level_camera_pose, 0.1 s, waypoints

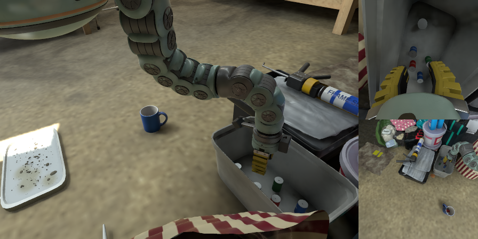R 199 511 431, 5 100 -2, 55 -1 83, 41. Camera 658, -5 62 78, 100 8 0
R550628358505600498555499583041

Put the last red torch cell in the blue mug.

R557637345505600497554499584040
